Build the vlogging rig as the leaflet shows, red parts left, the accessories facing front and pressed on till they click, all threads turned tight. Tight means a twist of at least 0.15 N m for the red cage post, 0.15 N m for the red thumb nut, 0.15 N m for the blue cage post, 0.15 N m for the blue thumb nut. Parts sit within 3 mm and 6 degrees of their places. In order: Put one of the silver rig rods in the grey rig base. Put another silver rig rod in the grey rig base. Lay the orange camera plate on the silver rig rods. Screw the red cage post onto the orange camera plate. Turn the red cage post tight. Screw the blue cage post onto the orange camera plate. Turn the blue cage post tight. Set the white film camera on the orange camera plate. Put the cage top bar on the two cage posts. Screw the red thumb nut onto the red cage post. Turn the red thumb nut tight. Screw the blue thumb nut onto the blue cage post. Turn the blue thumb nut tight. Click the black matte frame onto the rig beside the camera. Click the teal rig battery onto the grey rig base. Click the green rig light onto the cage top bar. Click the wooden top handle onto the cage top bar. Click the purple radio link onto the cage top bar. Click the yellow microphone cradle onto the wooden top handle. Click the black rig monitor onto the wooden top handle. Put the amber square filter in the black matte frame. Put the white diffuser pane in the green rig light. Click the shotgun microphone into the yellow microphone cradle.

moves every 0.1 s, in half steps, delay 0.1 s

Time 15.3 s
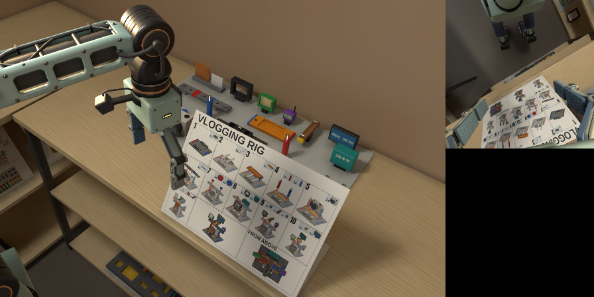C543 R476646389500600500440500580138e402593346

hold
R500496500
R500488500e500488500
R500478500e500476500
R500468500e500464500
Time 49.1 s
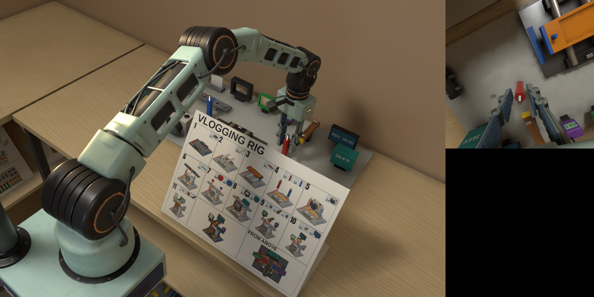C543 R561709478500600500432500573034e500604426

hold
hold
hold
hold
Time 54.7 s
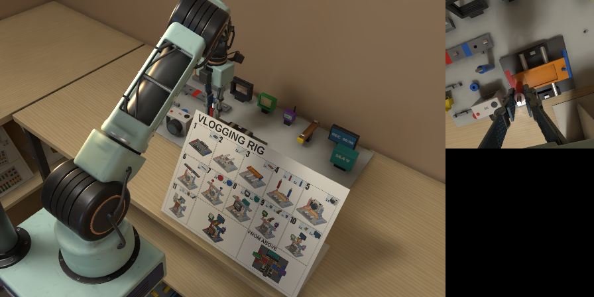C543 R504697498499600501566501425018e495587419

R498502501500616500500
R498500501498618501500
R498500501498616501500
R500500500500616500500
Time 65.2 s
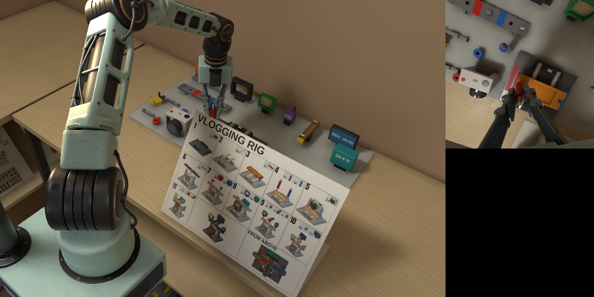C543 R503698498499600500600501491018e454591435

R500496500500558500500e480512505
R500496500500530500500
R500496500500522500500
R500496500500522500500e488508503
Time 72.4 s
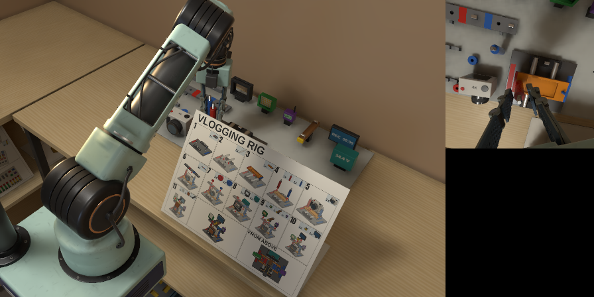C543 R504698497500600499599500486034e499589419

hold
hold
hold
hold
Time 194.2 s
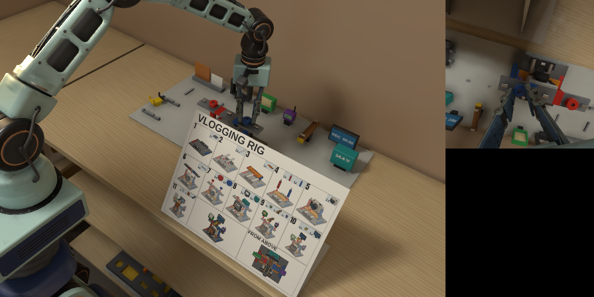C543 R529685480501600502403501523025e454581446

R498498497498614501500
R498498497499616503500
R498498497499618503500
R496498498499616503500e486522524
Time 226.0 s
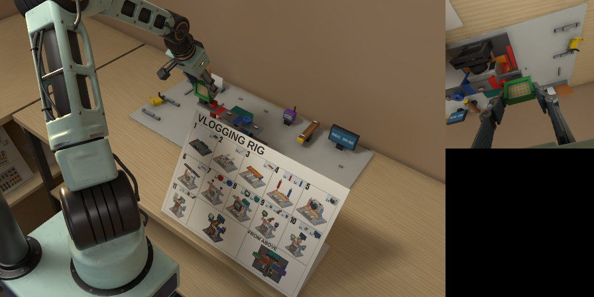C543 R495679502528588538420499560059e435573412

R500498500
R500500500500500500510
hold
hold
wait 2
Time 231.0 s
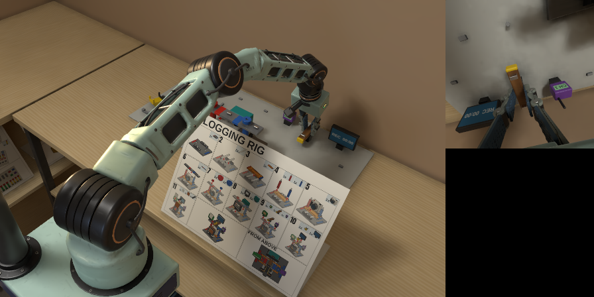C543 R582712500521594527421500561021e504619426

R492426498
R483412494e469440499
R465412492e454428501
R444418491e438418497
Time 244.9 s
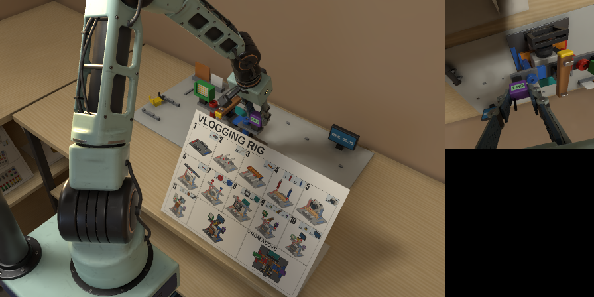C543 R534680474524591535420498560036e465562405

hold
hold
R500496500
R499472498
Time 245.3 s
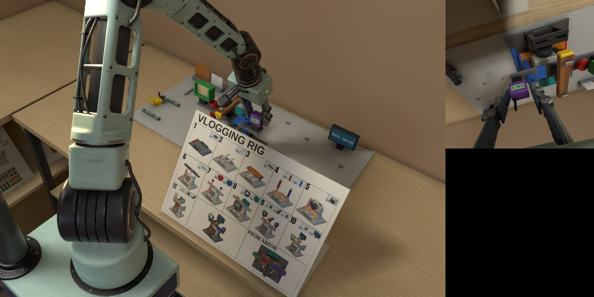C543 R534680474523591534420498560047e465563406

R499444498
R497426502500498500500e472480477
R491422508498496501500e472482477
R467440526496484500500e475490485
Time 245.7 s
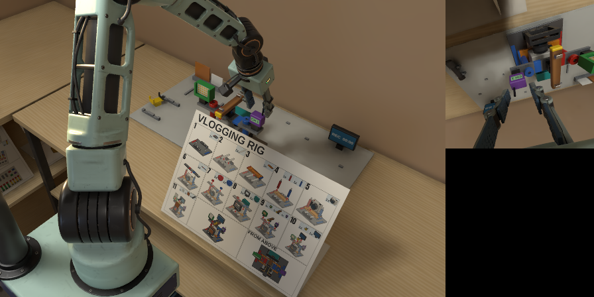C543 R534670473523591534420498560047e461559402

R443464545493474500506
R431488557491468501500
R427502561491466501500
R424510563493464500500
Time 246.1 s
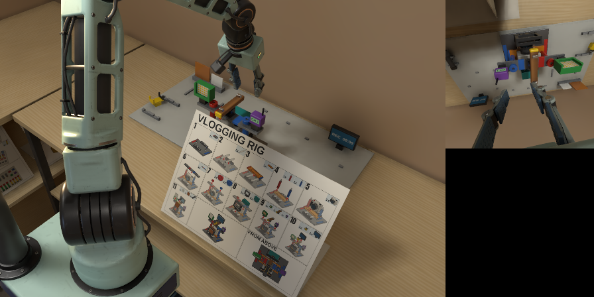C543 R523660482517593533411500545053e457559401

R418514566494462501500
R418514566494462501500
R418514566496460500500e491528533
R415514568497460502500e491530536
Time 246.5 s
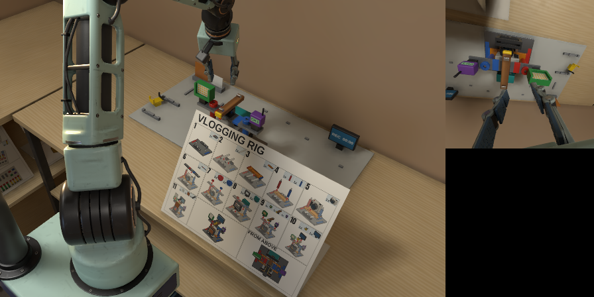C543 R506663496508595531402502519053e455563407

R415516568499460503500e496532537
R418516569499460503500
R419514568499462503500
R418514569501460502500
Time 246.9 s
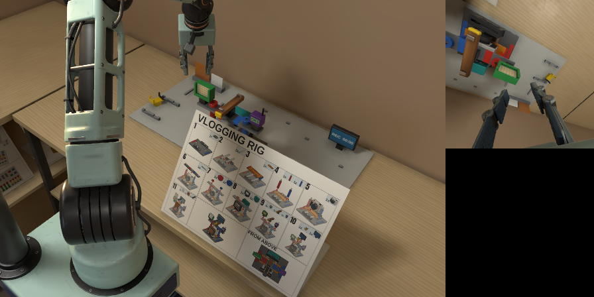C543 R488666510498595530401501488053e454571415

R418516569504460502500
R420522565504462502500
R425532562504464502500
R435552555505470504500
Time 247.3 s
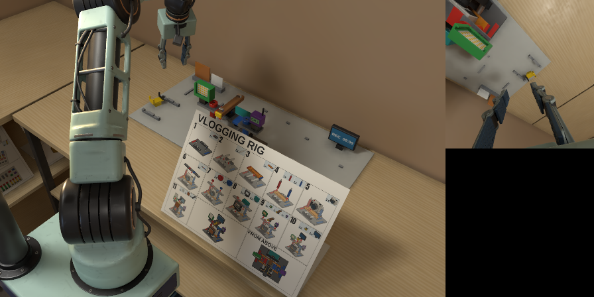C543 R470670525488595528409500460053e455582424

R447568545505476504500
R460580535504480502500e499570533
R471586526504486502500
R481590516503492501500
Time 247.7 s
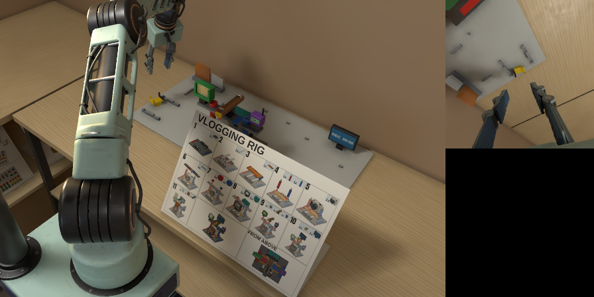C543 R458683535481595526419500442053e456597433

R492590510503496501500
R497578506503498501500
R499560503
R498532501
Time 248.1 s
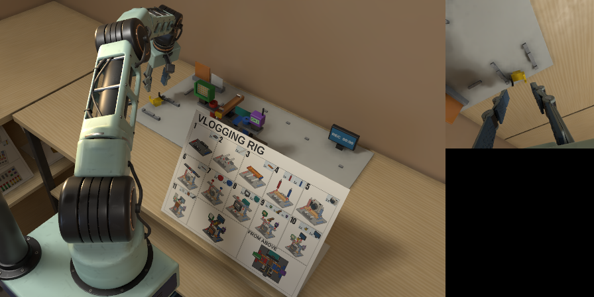C543 R455702538479594526421500438053e456609437

R500510500
hold
hold
R501520502
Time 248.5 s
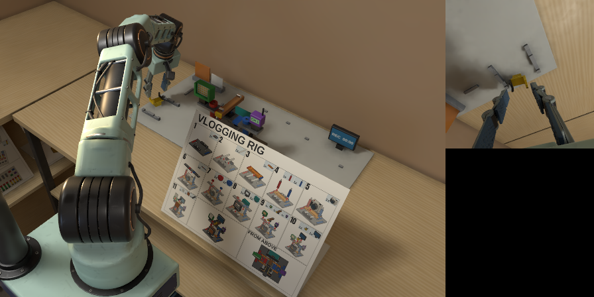C543 R454706538479594527421500438053e457611437

R501538502500502500500
R503544501
R501532502
R500520500
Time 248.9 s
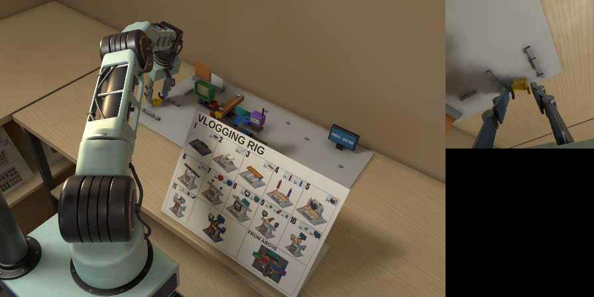C543 R455714538479594527421500439053e457615438

R500508500
hold
hold
hold
R500502500500500500460
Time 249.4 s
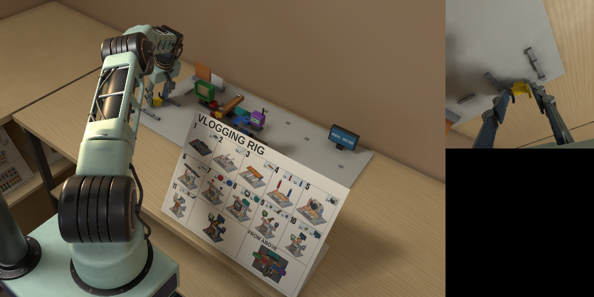C543 R455715538479594527421500439053e457617439

R500500500500500500460
R500500500500500500460
R500500500500500500490
R500500500500500500490
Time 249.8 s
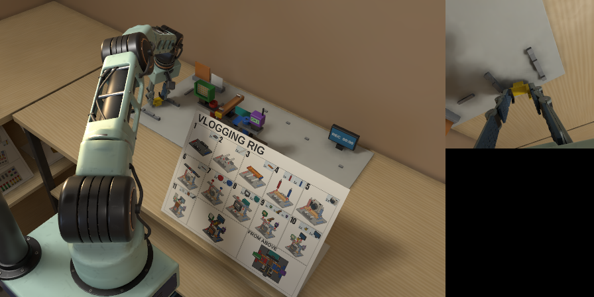C543 R455715538479594527421500439043e457617439

R500500500500500500490
R500484500
R500456500
R501430497
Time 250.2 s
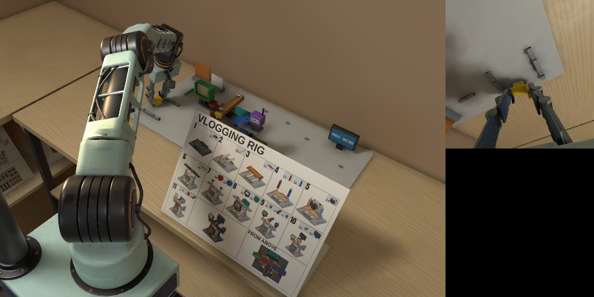C543 R455713538479594527421500439043e457616438

R502414496e490450487
R504410495
R506408494
R512408488500498500500
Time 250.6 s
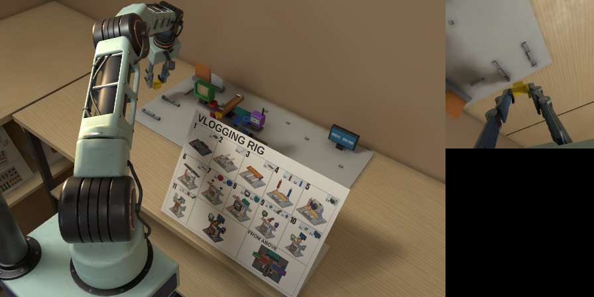C543 R455694537479594528421500439043e456605435

R515406482
R523408475497496499500
R531414466497496499500
R543426454498494501500
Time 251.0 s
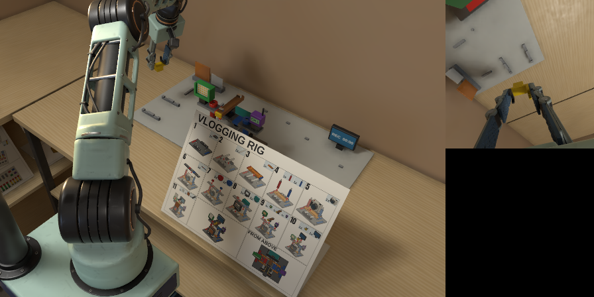C543 R460674533479594527422501437043e457593430

R555442440500492500500e515436459
R565460429500490500500e519438457
R568478423497490499500
R574486420497490499500
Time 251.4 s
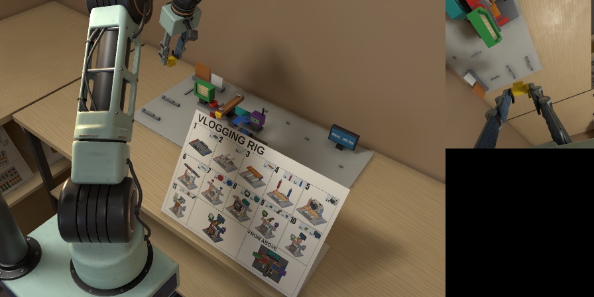C543 R472663519477594527426501433043e461578421

R574490420497488499500
R574490420497488499500
R574492420497490499500
R571492424498490501500e526474466
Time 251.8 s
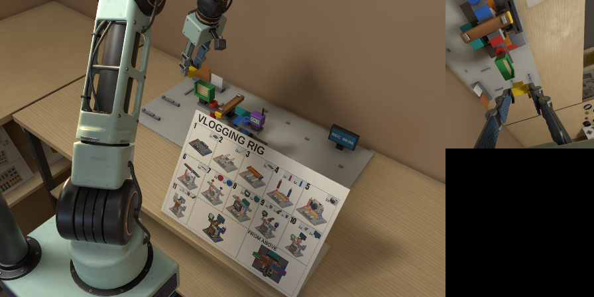C543 R488660502476594524432501427043e468568411

R567492428498490501500e523480472
R564498430498492501500e524484474
R564506430497492499500
R554518443499492498500
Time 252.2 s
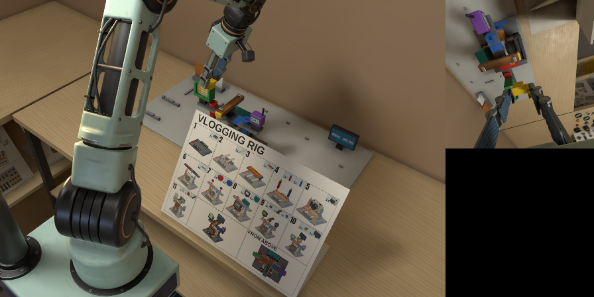C543 R503660486473594522437500423043e474563404

R538534462500494500500
R520536479
hold
R500502500499500498500
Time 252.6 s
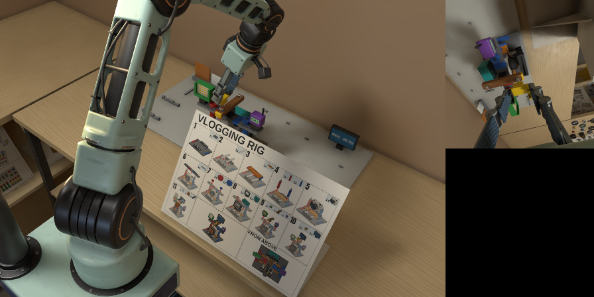C543 R510666478472594521440500420043e479563402

hold
R500500500
R502506499
R500516500503500501500
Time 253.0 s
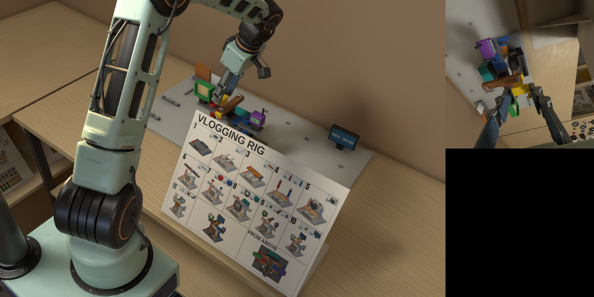C543 R510666478473594521440500420043e478563402

R499522503
R498520501
R498514501
R500512500
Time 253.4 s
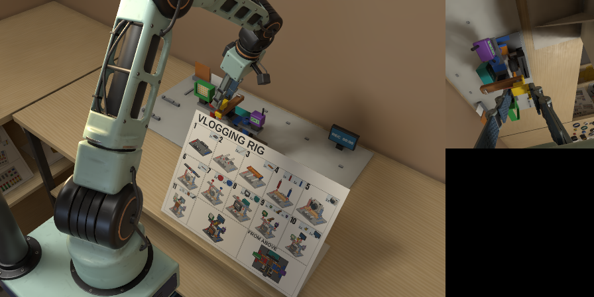C543 R510670479473594522440501420043e479564403

R500512500
R500512500
R500516500
R499520503
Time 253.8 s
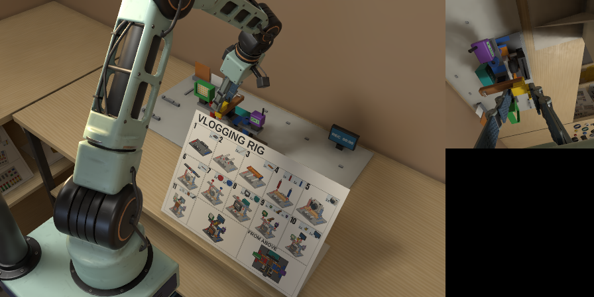C543 R510672479473594522440501420043e480564404

R497518502
R498524504
R496526505
hold
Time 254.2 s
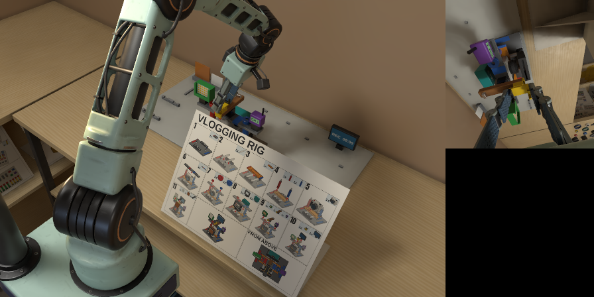C543 R510673479473594522440501420043e481565405

hold
R498514501
R499502498
R499500498
R499498498
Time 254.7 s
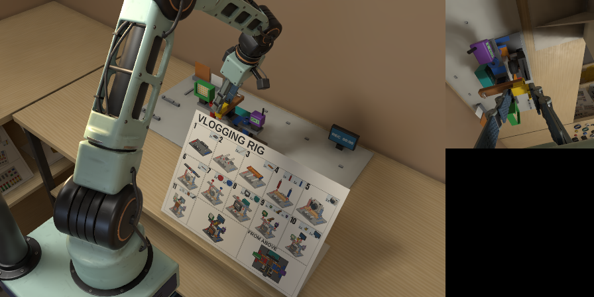C543 R510673479473594522440501420043e480565404

hold
hold
hold
R499500498500498500510
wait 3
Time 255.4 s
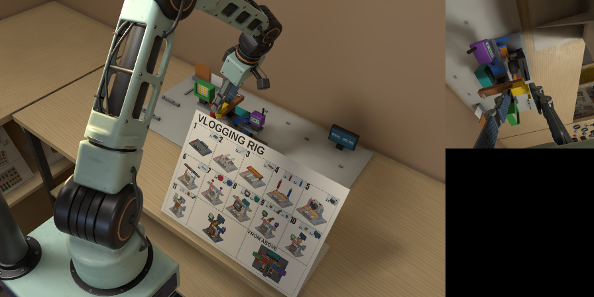C543 R510673478472594522440501420050e481565404

R501496502
R500472500
R504446500500502500500
R522436501499510498500e487488486
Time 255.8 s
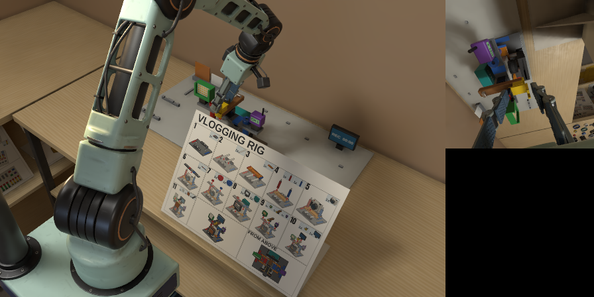C543 R510671478472594522440501420053e480564403

R547444505496522498500e494496497
R571474510495532496500
R590508512495540496500
R595532512497544495500
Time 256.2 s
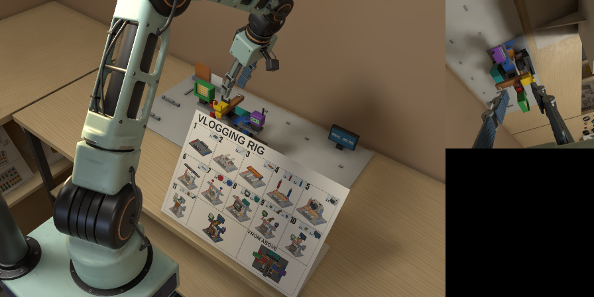C543 R519659479478595524429501430053e479563402

R598538512499546494500
R596540513500546496500
R598542512501546495500
R599544514503546494500
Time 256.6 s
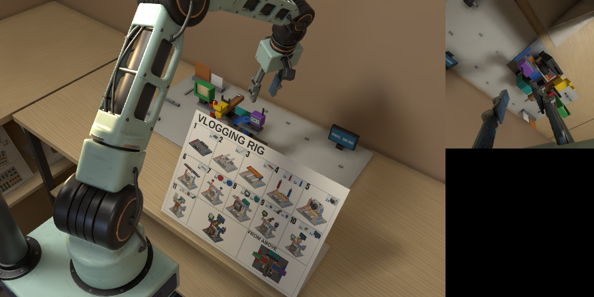C543 R540667482489596527409502458053e486571409

R599542514504546495500e529550529
R599544514507546496500
R599544514507546496540
R599542511509546495540
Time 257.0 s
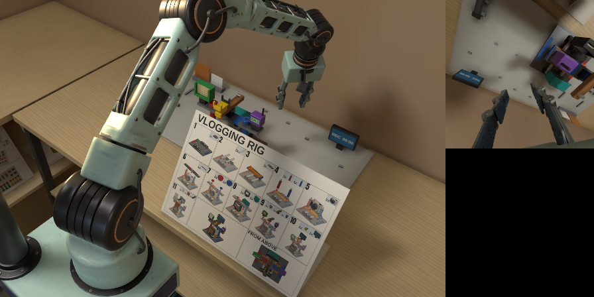C543 R562677486502595530400504491053e494582415

R599542514511546496540
R595540512512544497540
R589538510512540497540
R578534510512534497540
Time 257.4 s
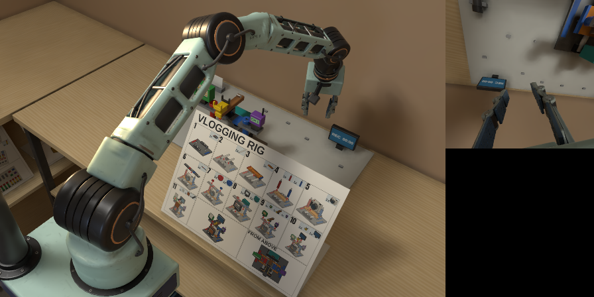C543 R583686488514593533403505526053e503596418

R569530511512532497540
R566530510511530498539
R563532509511528498500
R558534508511524498500
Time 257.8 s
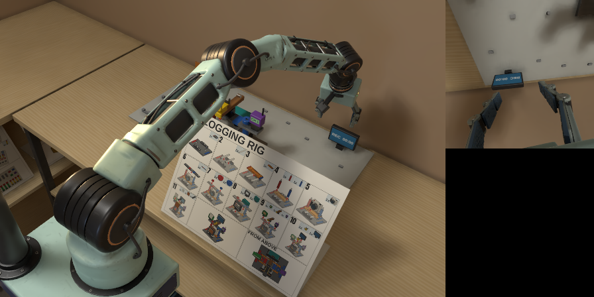C543 R599693490523591535413503549094e512609418

R545530506511518498500
R525518504506510499500
R509506504
hold
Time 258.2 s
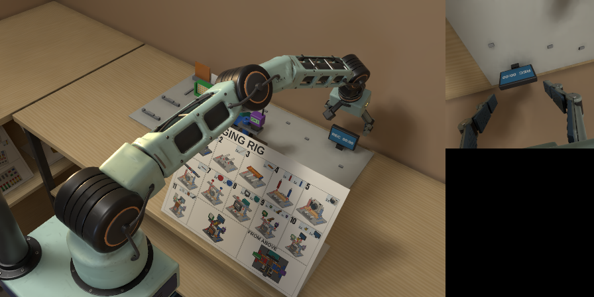C543 R608699491528589537420500561106e518620416

hold
R500524500
R498548501
R497556499
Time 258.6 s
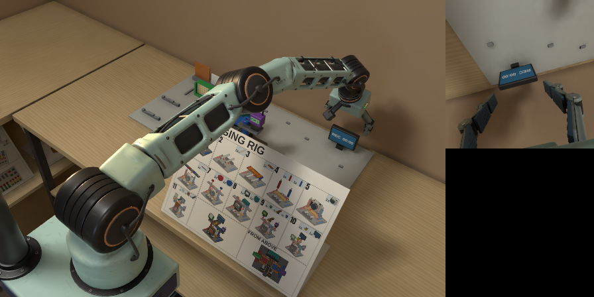C543 R608700492528588537420500561106e518621416

R500542500
R500526500
R500510500
R500502500
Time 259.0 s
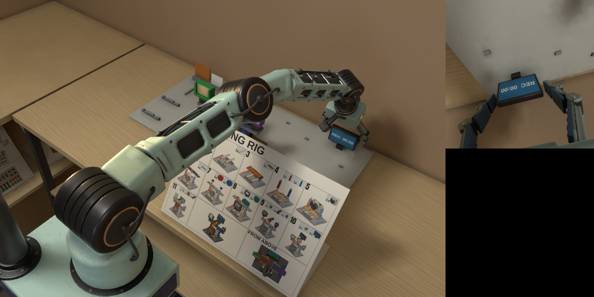C543 R608710492528588537420500561106e519627416

hold
R500500500
R500500500500500500460
R500500500500500500460
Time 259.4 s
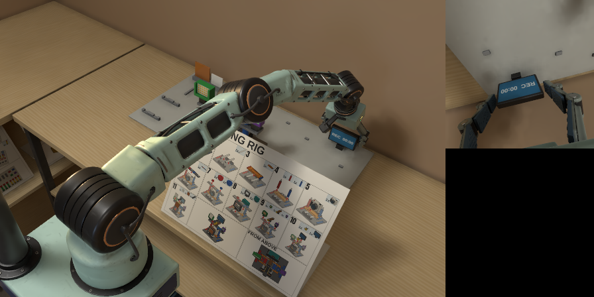C543 R608710492528588537420500561106e519627416

R500500500500500500460
R500500500500500500460
R500500500500498500490
R500500500500498500490
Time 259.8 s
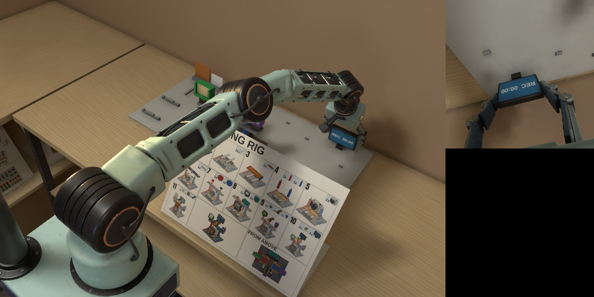C543 R608710492529588537421500561091e519627416

R500496500500500500490
R500472500
R498442501
R495418499e483450507
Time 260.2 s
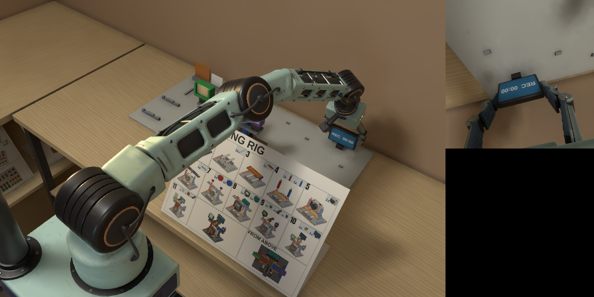C543 R608708492528588538420500560091e519625416

R490412499
R482410501
R475410501
R462414502
